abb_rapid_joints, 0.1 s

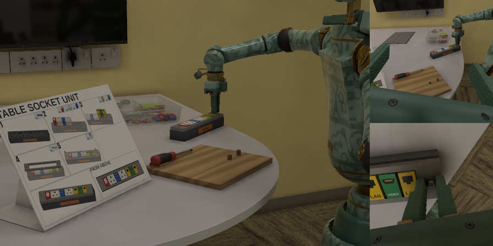R joints 95 76 -95 84 -119 93 6, 481 -528 62, -2 -1 -100, -43 -90 1, 15. L joints 34 47 79 140 -76 117 -42, 221 307 445, 53 -85 -7, -82 -48 -30, 110. Torso joints 227. Base. Camera 608 1715 545, 0 -97 -23, -100 0 0
T_ROB_R: MoveAbsJ [94.5,75.9,-94.7,83.7,-118.7,93.3,5.9], vmax, fine, tool0;
T_ROB_R: g_MoveTo 14.8;
T_ROB_L: MoveAbsJ [33.7,47.2,78.9,139.5,-76.4,116.5,-41.5], vmax, fine, tool0;
T_ROB_L: g_MoveTo 110.0;
Set_torso [227.0];
Set_base [0.0,0.0,0.0];

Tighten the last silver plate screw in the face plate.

T_ROB_R: MoveAbsJ [98.0,75.8,-99.1,83.8,-117.3,92.0,-20.5], vmax, fine, tool0;
Set_base [0.2,0.0,0.0];
